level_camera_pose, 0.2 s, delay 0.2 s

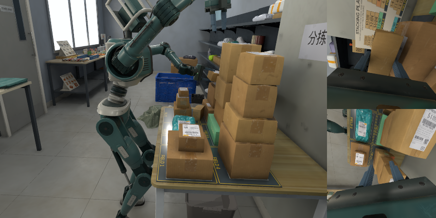R 256 -29 1050, 18 98 3, 89 -18 42, 44. L 350 274 1500, 99 17 -1, -17 99 1, 60. Base. Camera 1307, 1 34 94, 100 -3 0
R564493512518598503589482542044 L587569625599517499483599501060 B500500500

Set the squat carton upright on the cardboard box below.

L587569625599517499483599501050
